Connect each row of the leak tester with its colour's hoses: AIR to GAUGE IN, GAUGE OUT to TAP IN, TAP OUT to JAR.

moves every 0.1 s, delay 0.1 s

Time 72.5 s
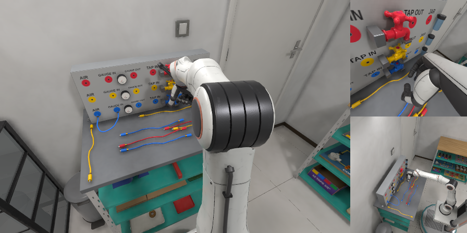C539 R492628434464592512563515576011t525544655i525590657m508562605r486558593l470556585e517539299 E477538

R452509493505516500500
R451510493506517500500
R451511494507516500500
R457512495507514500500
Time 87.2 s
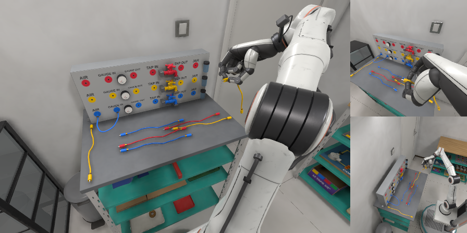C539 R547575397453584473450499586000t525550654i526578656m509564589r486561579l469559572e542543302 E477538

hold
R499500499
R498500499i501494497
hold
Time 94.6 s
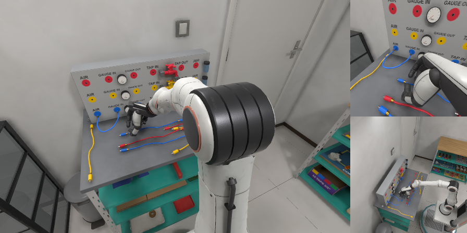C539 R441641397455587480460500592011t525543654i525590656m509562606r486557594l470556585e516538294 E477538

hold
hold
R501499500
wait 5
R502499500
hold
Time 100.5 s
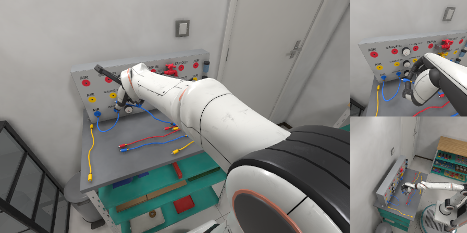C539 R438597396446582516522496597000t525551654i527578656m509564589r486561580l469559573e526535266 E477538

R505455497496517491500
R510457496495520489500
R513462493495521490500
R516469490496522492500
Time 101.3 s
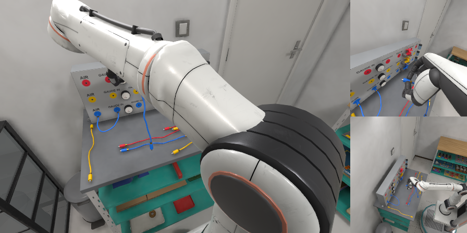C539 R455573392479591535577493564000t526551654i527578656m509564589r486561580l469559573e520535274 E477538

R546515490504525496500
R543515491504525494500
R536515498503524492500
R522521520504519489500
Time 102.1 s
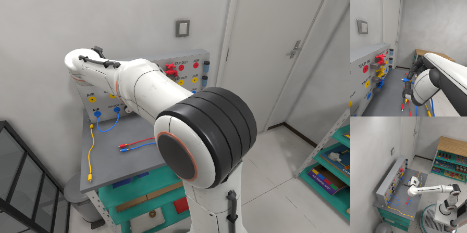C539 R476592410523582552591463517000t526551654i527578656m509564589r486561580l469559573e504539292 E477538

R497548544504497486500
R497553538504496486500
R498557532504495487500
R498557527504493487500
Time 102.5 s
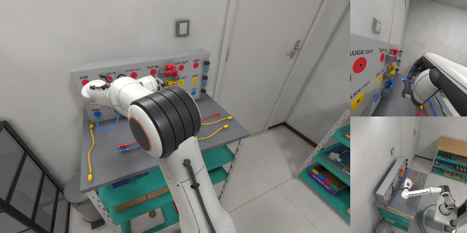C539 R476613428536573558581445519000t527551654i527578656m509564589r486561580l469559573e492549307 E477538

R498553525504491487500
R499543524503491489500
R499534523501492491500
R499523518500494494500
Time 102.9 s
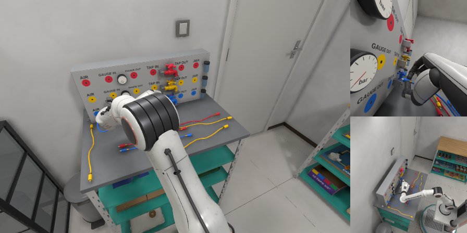C539 R475632439540563566568431525000t527551654i527578656m509564589r486561580l469559573e485558318 E477538

R500514513500496496500
R501507507500497498500
R502503502t501509496i500492496l500500499
Rt501508497i500494497
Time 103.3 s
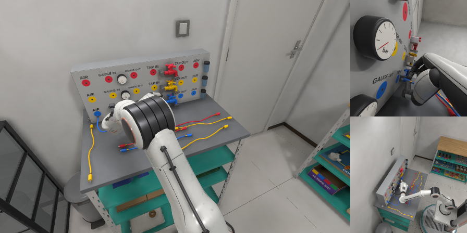C539 R474636443540562568564428528000t527551654i527578656m509564589r486561580l469559572e484561321 E477538

R501500500499500500500t501505498i500496498m500501499r499500499
hold
hold
Rm500500501
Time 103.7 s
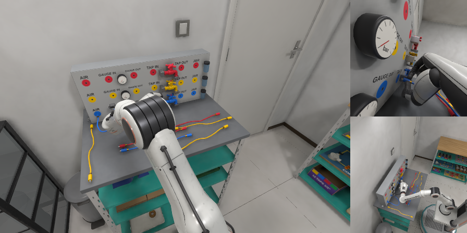C539 R474636443540562567564428528000t527551654i526579656m509564589r485561579l468559572e484561321 E477538

R501499499
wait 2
R500500503500498498500t501507497i501494497r500500501l501500501
R499501507499497497500t501511495i502491495m500499501
R500501507499497498500t501512495i502490495
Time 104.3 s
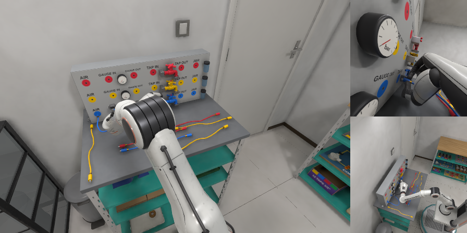C539 R474637445540562568561427530000t527551654i526579656m509564589r485561580l469559572e484562322 E477538

R500499505t501512495i502489495
R499499503m500501499r500500499
R499499503i502488494
R500499502501501501500
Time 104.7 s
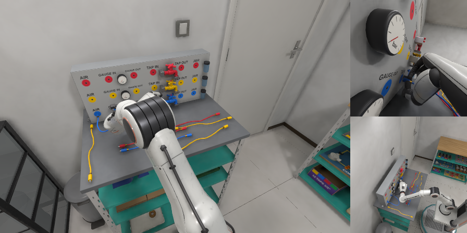C539 R473637447539562568561427531000t526551654i526579657m509564589r486561580l469559572e484562322 E477538

R500499502502501501500t502513494i503487494
R499500502502501501500t503516492i503485492
R498501501502502501500t503519490i503482490
R498501501502502501500t503521489i503480488
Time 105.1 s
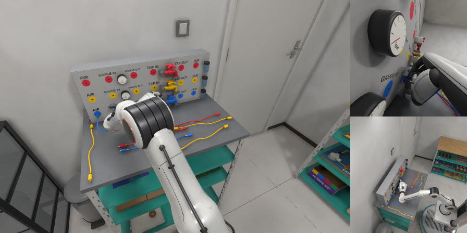C539 R473637447540560569563427528000t526552654i527579657m509564589r486561580l469559572e482564324 E477538

R499500502502501501500t504524487i504477486
Rt504526485i503475483
Ri505475484
Ri505476484
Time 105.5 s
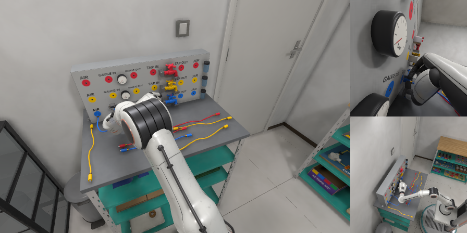C539 R473637447540560570563427526000t525552654i526579657m509564589r486561580l469559572e482565324 E477538

hold
hold
R499499503
R498499504500499500500
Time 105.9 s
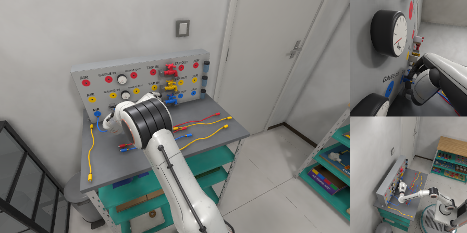C539 R473637447540560570564427526000t525552654i526579657m509564589r486561580l469559572e482565324 E477538

R497499506501500500500
R497499506501501501500
R496500507502501501500
R496501509502501501500t503525486i505475484
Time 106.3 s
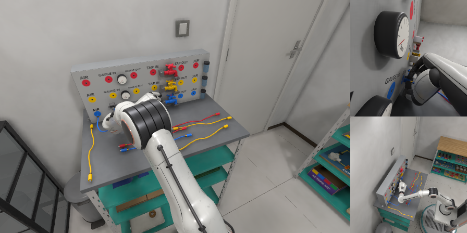C539 R472637449540559570565428524000t524552654i526579657m509564589r486561580l469559572e481566325 E477538

R497500509500499499500
R497498509496496498500
R498498506496496498500
hold
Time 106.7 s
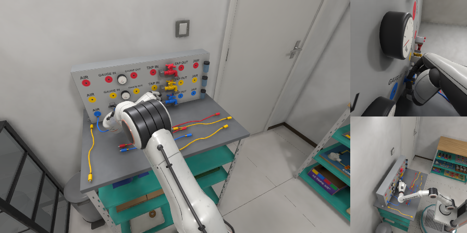C539 R472637450539560570563427527000t522552654i526579657m509564589r486561580l469559572e482565325 E477538

hold
R500499501498499499500t503516492i503484491
R502499498496499498500t501503499i501497499
R502499498t500499500i500501500
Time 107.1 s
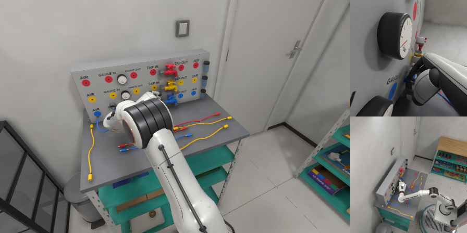C539 R472637449539561569562427530000t523552654i526579657m509564589r486561580l469559572e483564324 E477538

Rt499498500i500501500
Rt499498499i500502499
Rt500498500i500502500
Rt500498500i500502500
hold
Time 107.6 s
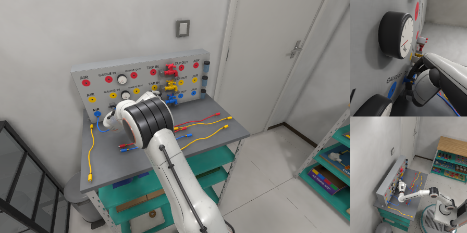C539 R472637449539562568561427531004t523548654i526583657m509564589r486561580l469559572e483564324 E477538

Ri499502500m500499504r500499502l500499502
R501498498t501501500m500499508r500498506l501496504
R499495494m500499508r500498505l501498507
R496490488i500501500
R493481480m500500503r500500503l501500503
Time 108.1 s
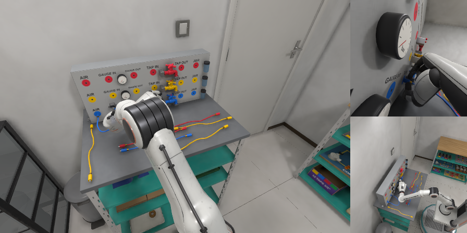C539 R472636447539562568561427531004t524549654i525585657m509563597r486559585l469556578e483562322 E477538

R492475473499499500500t501497501i500503500m500500503r500500503l501500502
R491476471494497499500t500495501i499505500m500500503l501500502
R489483473488494498500t500495500m499500503r500500503l500500502
R492499481480489497500t500497500m499500503r500500503l500500502
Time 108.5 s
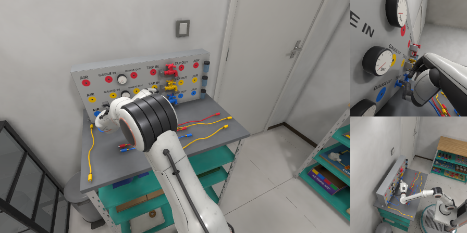C539 R467627436538565566559428537009t524545655i525589657m509563600r486559588l469556581e487553311 E477538

R495512489474485497500m500500503r500500503l500500502
R498514493472483498500r500500503l501500502
R499509493472482499500m500500502r500499502
R501499491473480500500m500499502r500499502l501499501
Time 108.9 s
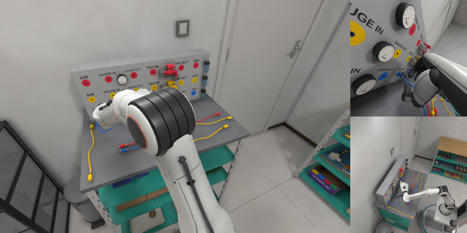C539 R464632430529584545544446572012t524543655i524590657m509563604r486558592l469556584e496545304 E477538

R502492489474479501500
R504489488476479501500
R505490488479480502500
R506492488482481503500
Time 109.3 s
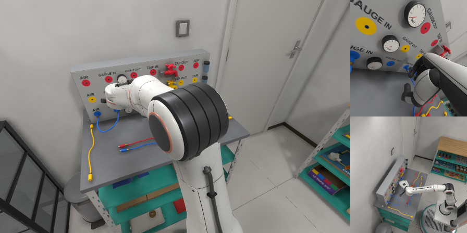C539 R464630424520596519518477596011t524543655i524590657m509562605r486557593l470555585e506540297 E477538

R506492488484481503500
R506494488485481503500
R507495488486481504500
R509497488487481505500
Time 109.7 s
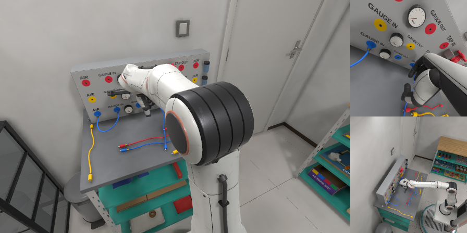C539 R466628418514599501490501600011t524543655i524590657m509562605r486557593l470555585e512539295 E477538

R510498488488481505500
R510500487488481506500
R510501486488480507500
R511502484488479508500
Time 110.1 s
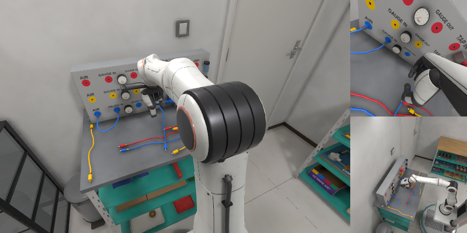C539 R469628412509599487462516591011t524543655i524590657m509562605r486557593l470555585e515539296 E477538

R513503483488477510500
R515505482488476512500
R517507481488475513500
R518509479488474514500
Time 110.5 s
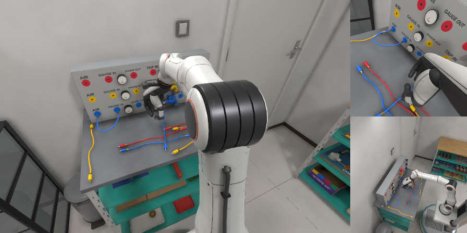C539 R474630404503596473431521569011t524543655i524590657m509562605r486557593l470555585e518541303 E477538

R519510478488473515500
R519512478489474514500
R517511480490476513500
R513511482491480512500
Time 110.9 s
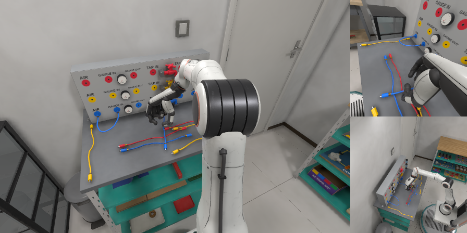C539 R481634394497592460407512534011t524543655i524590657m509562605r486557593l470555585e521546314 E477538

R511511485492484510500
R508512489494489507500
R505512493496493504500
R503508496497497502500
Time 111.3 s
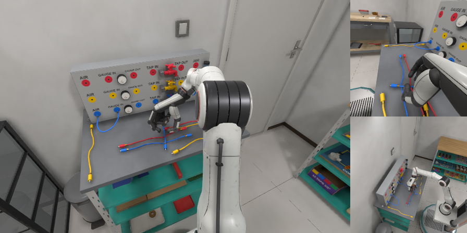C539 R485639388494588452401501513011t524543655i524590657m509562605r486557593l470555585e523550321 E477538

R502503498498499501500
R501500499
hold
hold
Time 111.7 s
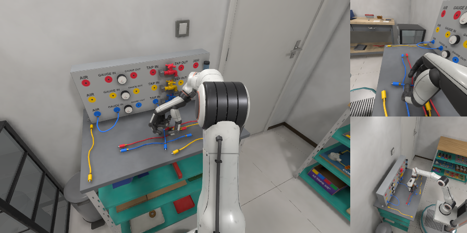C539 R485640387494586450401500511011t524543655i524590657m509562605r486557593l470555585e523551323 E477538

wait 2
R500503489502494500500
R500506479503487500500
R500507475503485500500
R501508477503486500500
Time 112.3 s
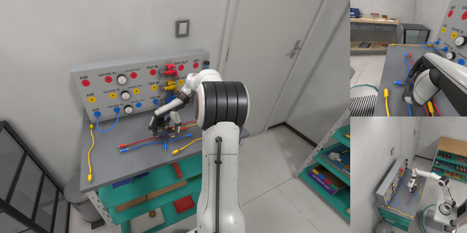C539 R486642382500588452400499499011t524543655i524590657m509562605r486557593l470555585e521550320 E477538

R501510484502492500500
R500511492500497500500
R500510497
R500507499
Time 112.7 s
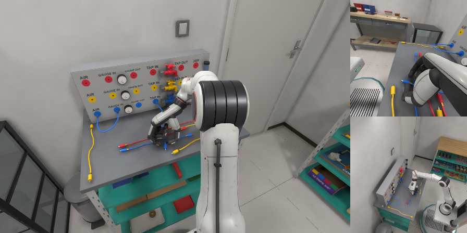C539 R486647377505589455401499489011t524543655i524590657m509562605r486557593l470555585e520549320 E477538

R500503499
hold
hold
hold
R501501499
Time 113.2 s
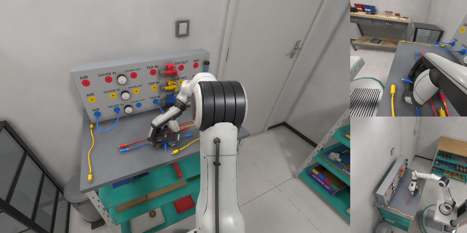C539 R486648376505589454401499489011t524543655i524590657m509562605r486557593l470555585e520550320 E477538

R501502499
R501503500
R501504500t500502500i500497500
Rt500504500i501495500
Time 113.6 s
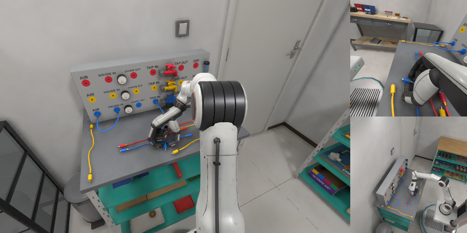C539 R486649377504589454401499489010t525544654i525589656m509561605r486557593l470555585e520550321 E477538

R500503499
Rt499503500i500496500
Ri500496501
Rt499502501i500496501
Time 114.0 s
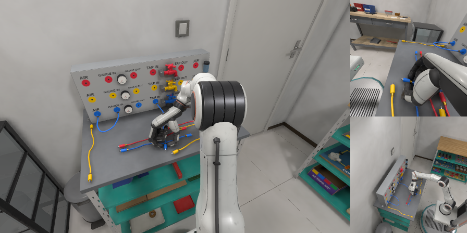C539 R486649377505589454401499489004t526547654i525584656m509561605r486557593l470555585e520550321 E477538

Rt499503501i501496501
R501503498t499504500i501495500
Rt499499500i499500500
Rt499503498i500496498m500500499r500500499l500501499
